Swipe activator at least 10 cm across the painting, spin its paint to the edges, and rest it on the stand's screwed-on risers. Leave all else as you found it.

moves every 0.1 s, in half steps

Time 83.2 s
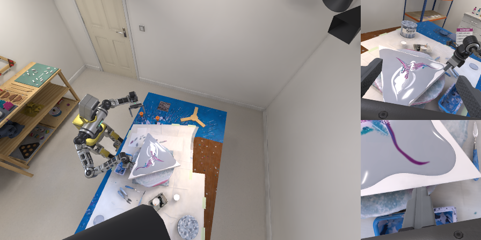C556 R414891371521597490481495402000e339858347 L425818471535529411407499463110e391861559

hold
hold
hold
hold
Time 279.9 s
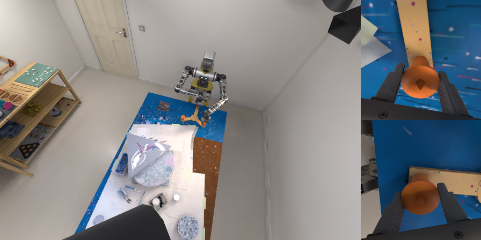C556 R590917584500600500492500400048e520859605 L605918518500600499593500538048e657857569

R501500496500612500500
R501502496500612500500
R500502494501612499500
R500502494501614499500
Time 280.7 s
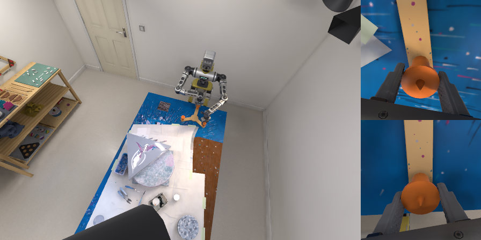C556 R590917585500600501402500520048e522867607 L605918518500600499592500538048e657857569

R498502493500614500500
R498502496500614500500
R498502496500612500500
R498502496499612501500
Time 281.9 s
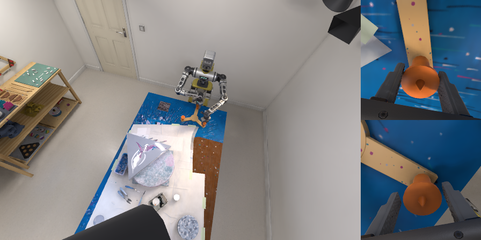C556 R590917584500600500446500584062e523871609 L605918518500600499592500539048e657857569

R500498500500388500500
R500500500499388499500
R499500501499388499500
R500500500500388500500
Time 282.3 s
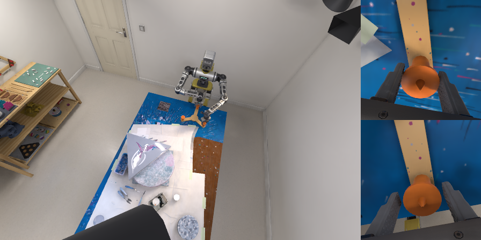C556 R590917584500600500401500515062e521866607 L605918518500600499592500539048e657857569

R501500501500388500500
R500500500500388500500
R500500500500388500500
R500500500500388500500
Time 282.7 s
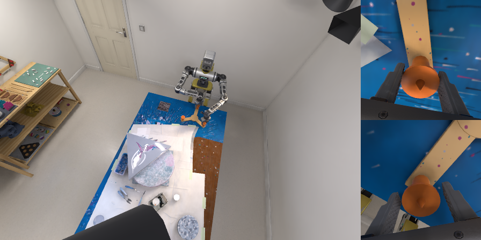C556 R590917584500600500424500435062e521862606 L605918518500600499592500539048e657857569

R500498500500388500500
R499500501500390500500
R500500500501390499500
R500500500501388499500
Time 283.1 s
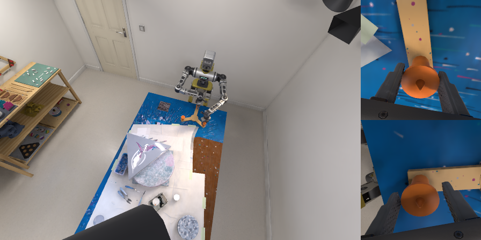C556 R590917584500600500497500400062e521858605 L605918518500600499592500539048e657857569

R500500500499388499500
R500500500499388499500
R500500500500388500500
R500498500500388500500
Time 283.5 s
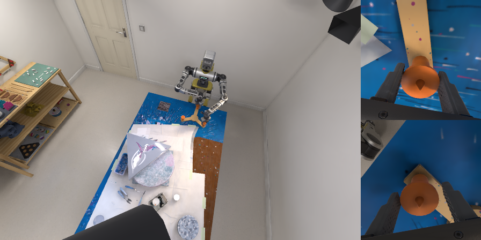C556 R590917584500600500574500432062e521855604 L605918518500600499592500539048e657857569

R500500500500388500500
R500500500500388500500
R500500500500388500500
R500500500500388500500
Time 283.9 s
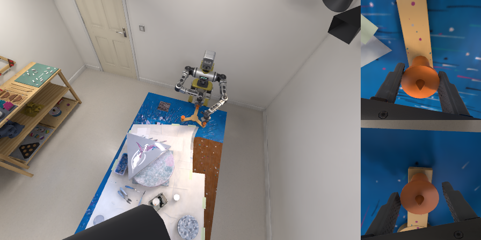C556 R590917584500600500599500511062e521852604 L605918518500600499592500539048e657857569

R500500500500414500460
R500498500500460500460
R500500500500490500460
R500500500500498500490
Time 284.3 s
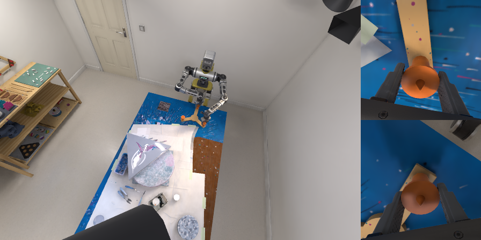C556 R590917584500600501588500548048e521851604 L605918518500600499592500539048e657857569

R500500500500526500490
R500500500500572500490
R500500500500602500500
R500500500500610500500
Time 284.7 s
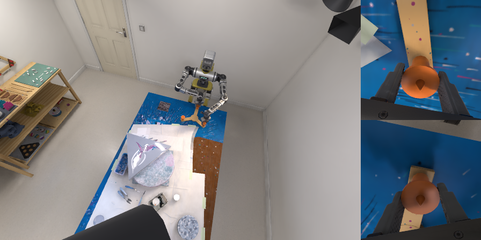C556 R590917584500600500600500505048e521853604 L605918518500600499592500539048e657857569

R500500500500586500500
R501500501500542500500
hold
hold
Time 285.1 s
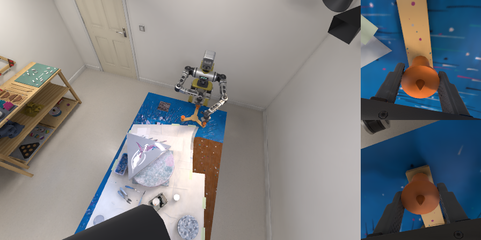C556 R589917584500600500594500466048e521854604 L605918519500600499592500538048e657857569

R501500499500546500500
R501500499500594500500
R501500499500610500500
R501500499500612500500
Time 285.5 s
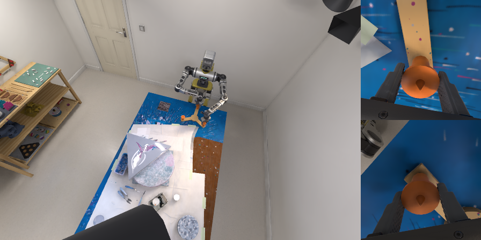C556 R590917584500600500562500422048e520856605 L605918518500600499593500538048e657857569

R501500499500614500500
R500500497500614500500
R500500497501612501500
R498502496501612501500
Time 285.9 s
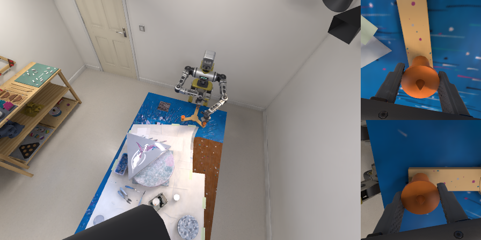C556 R590917584500600500482500402048e521859605 L605918518500600499593500538048e657857569

R498502496501614499500
R500502494501614499500
R498502493501614499500
R498502493501614499500
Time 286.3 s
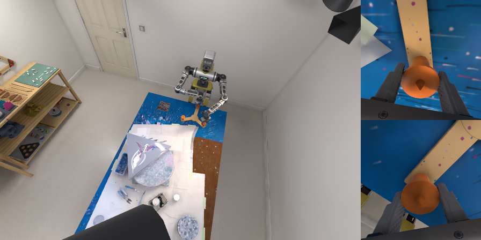C556 R590917585500600500415500448048e521863606 L605918518500600499593500538048e657857569

R498502493501614499500
R498502493501614499500
R498502493500614500500
R498502493499614499500
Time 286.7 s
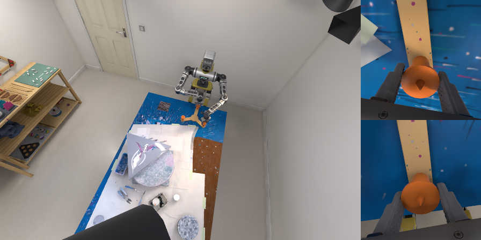C556 R590917585500600501405500530048e522867607 L605918518500600499592500538048e657857569

R497502494499614499500
R497502494500612500500
R497502494500612500500
R497502494500606500514
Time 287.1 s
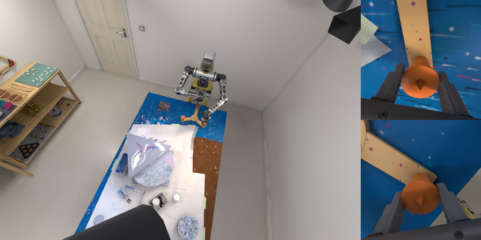C556 R590918584500600501459500591048e523872609 L605918518500600499592500539048e657857569

R496502496500568500500
hold
hold
R500500500500492500500
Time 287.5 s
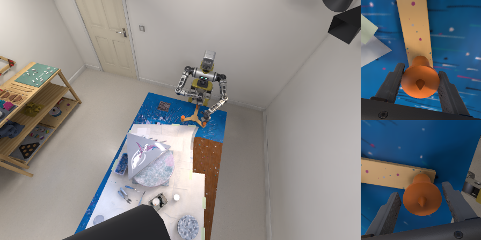C556 R590918584501600500488500599062e523874610 L605918518500600499592500539048e657857569

R500500500500454500500
R500498500500412500500
R500498500500392500500
R500498500499388499500
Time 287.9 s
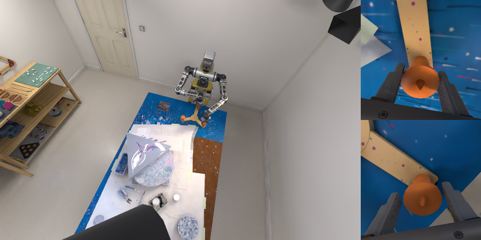C556 R590918584500600501437500578062e522870608 L605918518500600499592500539048e657857569

R500500500499388499500
R499500501500388500500
R500500500500388500500
R500500500500388500500
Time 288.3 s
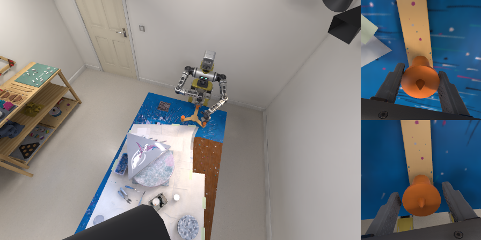C556 R590918584500600501400500504062e521866607 L605918518500600499592500539048e657857569

R500498500499388499500
R501500501499388499500
R500500500500388500500
R500500500500388500500
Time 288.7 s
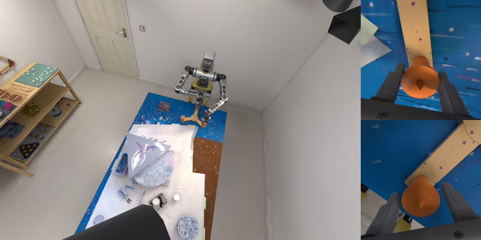C556 R590918584500600500431500428062e521861606 L605918518500600499592500539048e657857569

R500500500500388500500
R500500500500388500500
R500498500500388500500
R499500501500388500500
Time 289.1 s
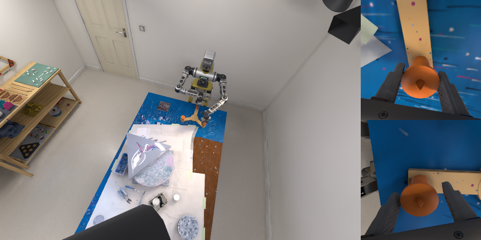C556 R590918584500600500509500400062e521857605 L605918518500600499592500539048e657857569

R500500500499388499500
R500500500501390499500
R500498500500390500500
R500500500500388500500
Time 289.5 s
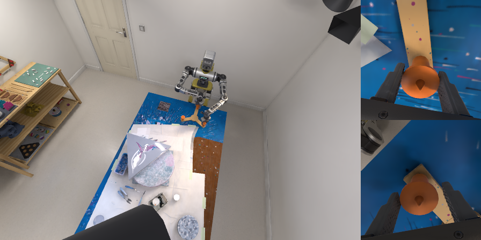C556 R590917584500600500580500440062e521854604 L605918518500600499592500539048e657857569

R500500500500388500500
R500500500500388500500
R501500501500388500500
R500500500500396500460
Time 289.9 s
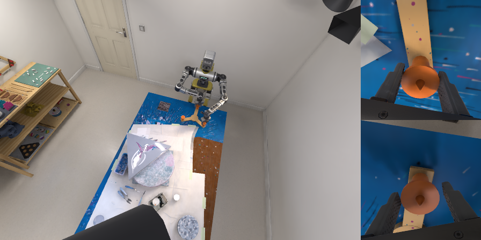C556 R590918584500600500598500521062e521852604 L605918518500600499592500539048e657857569

R500500500500436500460
R500500500500478500460
R500500500500496500490
R500500500500508500490
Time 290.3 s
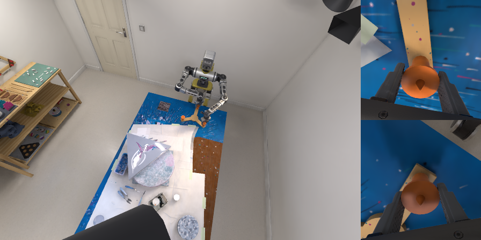C556 R590917584500600500588500548048e521851603 L605918518500600499592500539048e657857569

R500500500500548500490
R500500500500590500500
R500500500500608500500
R500500500500610500500
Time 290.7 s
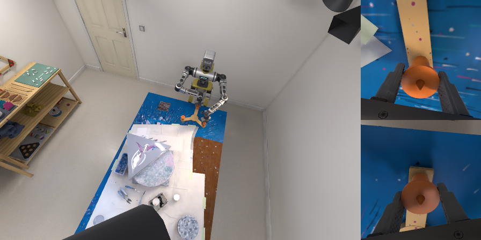C556 R590918584500600500600500494048e521853604 L605918518500600499592500539048e657857569

R500500500500612500500
R500500500500612500500
R503502500500612500500
R503502500500612500500
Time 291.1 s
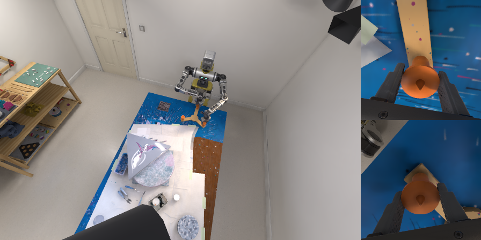C556 R589918584500600500562500421048e521856605 L605918518500600499592500538048e657857569

R501502499500612500500
R501502499500612500500
R503502497500612500500
R501502496500612500500
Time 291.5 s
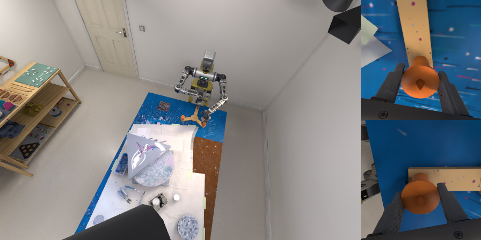C556 R589918584500600500482500402048e520859605 L605918518500600499592500538048e657857569

R501502496500612500500
R501502496500612500500
R501502493500612500500
R501502493500614500500
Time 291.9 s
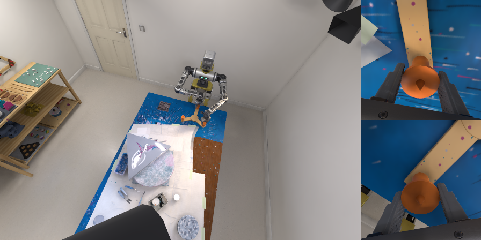C556 R590918585500600500415500448048e521863606 L605918518500600499592500538048e657857569

R500502492500614500500
R498502493500612500500
R498502493500614500500
R496504496500612500490
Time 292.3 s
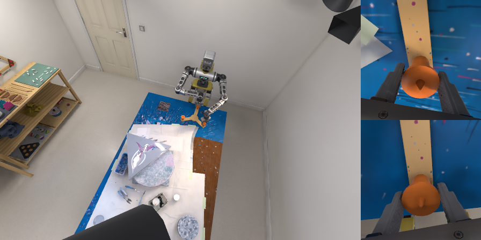C556 R590918584500600501404500527050e522867607 L605918518500600499593500538048e656857569

R497502497499574501490
R499502499499532501490
R499502499500512500500
hold
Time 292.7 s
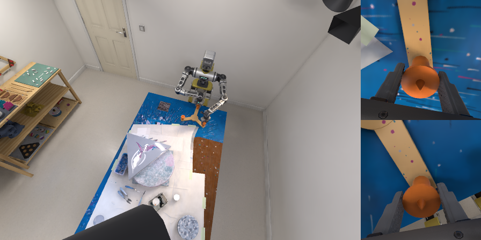C556 R590918584500600500416500554048e522869608 L604918519500600499593500538048e656857569

hold
hold
R499500499500504500526 L503500500500498500526
R500492497500502500528 L503496500500498500528
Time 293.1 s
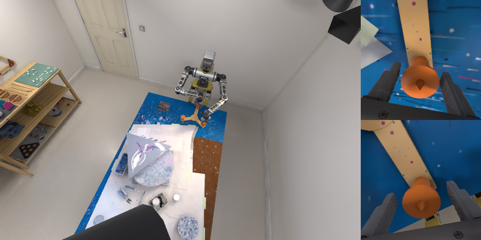C556 R590918584500600500416500554076e522869608 L605918519500600499592500538074e656857569

R501470499 L503476500
R500448500500496500504 L501452499500494500504
R494426500499482499500e491452489 L503428500499464501500
R486412495496470496504e478432491 L504416504497434506504e523474496
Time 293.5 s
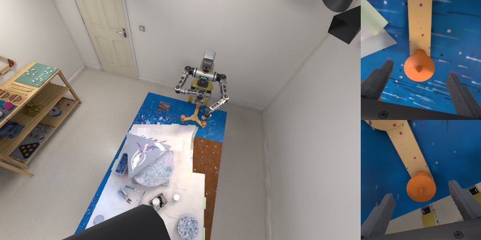C556 R589905583501600499412502547084e521863606 L605906519499600498584502555084e658853568

R464418489491466495500 L516414509493426513500
R441430484486468492504 L526418516489430517506
R429440480481472491500 L532420522488434524500
R423446477478474491504 L535424527487436532505
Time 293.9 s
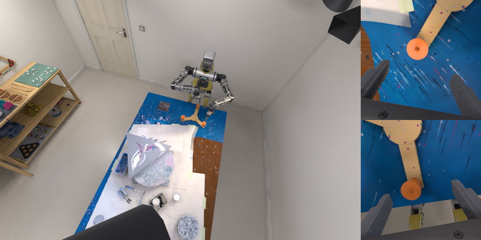C556 R576889579509599488404512524092e508853611 L611888523487598487543518588096e674849569

R420450475476474491500 L538428527489438536500
R420450475476474494504 L539428528494442538506
R418450476476474497500 L536426528499444542500
R421448476474474495504 L538426527502446545506
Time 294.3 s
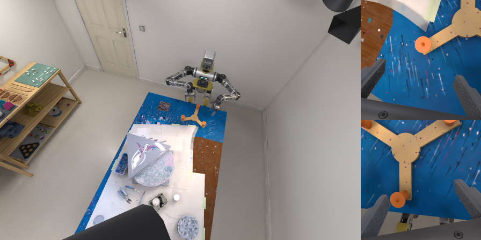C556 R558878574518594472402519501100e493850625 L619871529467590471494528596108e694848577

R421448476473476497500 L539426528507448548500
R418448476472478501504 L536428528512450549503
R418448476472478504500 L529438524517448546500
R418448476472478504503 L522454518524452542500
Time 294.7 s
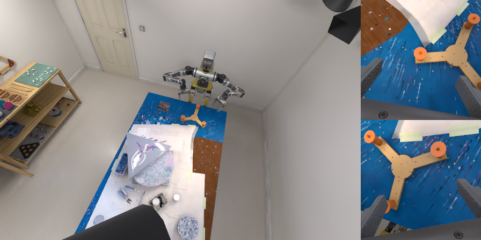C556 R540866569524587456403516480107e483848640 L627857535450578463450509586110e708847587

R418448476470478505500 L512476508518470525500
R421448476471480508503
R434458480473478511500
R451470485479478513500 L500500500500500500500
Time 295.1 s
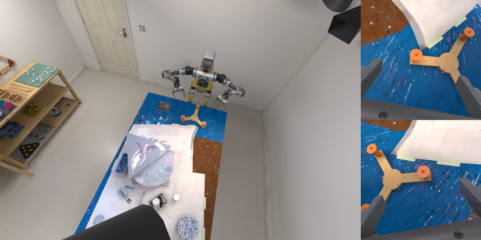C556 R524856564527578444408505462110e479847651 L628855535447577463443500582110e711847589

R474484492488486510500
R491494497
hold
hold
R518500484500502500500
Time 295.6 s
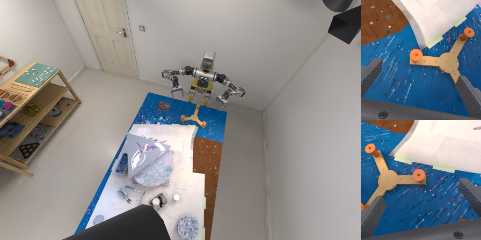C556 R522855563527577442409500459110e479847652 L628855535447576463442500582110e711847589

R534500466500506500500
R548502452500510500500
R556500443500510500500
R560500438500510500500
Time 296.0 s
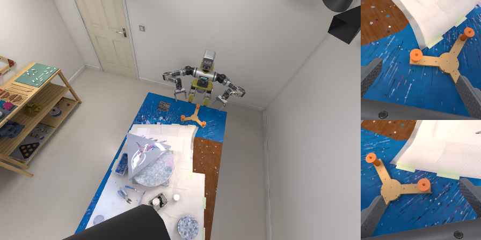C556 R532855554523577441407500464110e484846639 L628855535447576463442500582110e711847589

R561500437499512499500
R561500437499512499500e543488433
R559500440500510500500
R549500450499508501500
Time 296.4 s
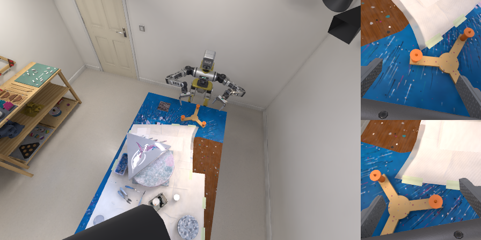C556 R545855540519577439404501472110e494844624 L628855535447576463442500582110e711846589

R537500463499506501500
R519498482499504499500
R507500496
hold
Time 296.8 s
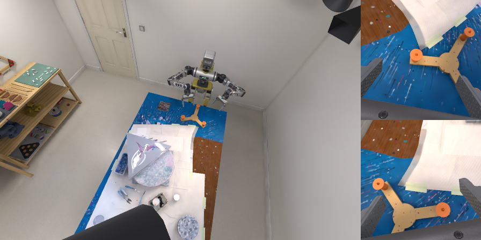C556 R550855535516576438403500475110e498843619 L628855535447576463442500582110e711847589

hold
hold
B496500494
B490500484
B483500473
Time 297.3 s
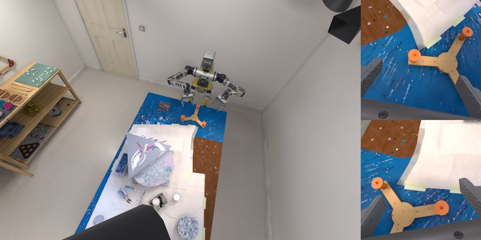C556 R548855538515577437403500477110e498843623 L625855536446576464444500583110e710847589

R497498503 L499498501 B477501462
R497500503 L497500500 B471501453
B466502444
R499498501 B461502437
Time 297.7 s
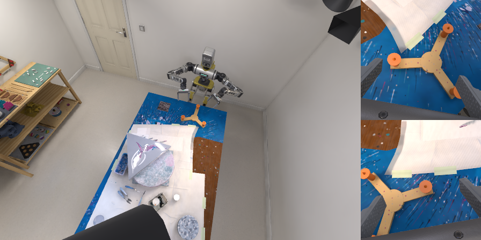C556 R534855559506576436400501491110e496843650 L610855547442577472456500590110e701847587

R499498501 B458503431
L499498501 B455503426
B453503423
B453503423
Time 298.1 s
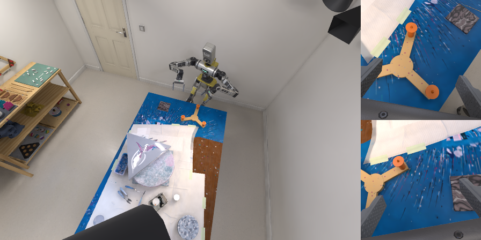C556 R519855597492576436401501513110e502843694 L590855568437577486478500597110e688847586

B454504424
B455504425
B457503429
B460502435
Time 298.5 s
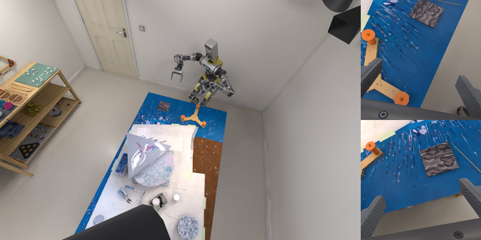C556 R512855638478576439406501535110e518843736 L575855593436577500500500600110e674847589

B464502442
L501502499 B469502449
B475501459
R500502497 B482500469
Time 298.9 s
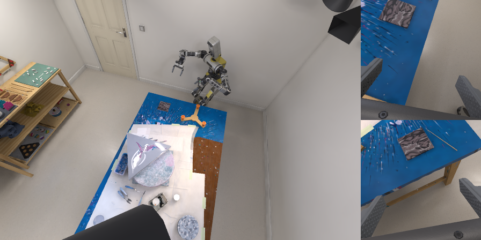C556 R514855667468576444413501550110e535843763 L569855613436576510516500599110e666847593

L500500497 B488500480
B495500491
R500500497 L503500497 B502500496
L500502497 B510500493
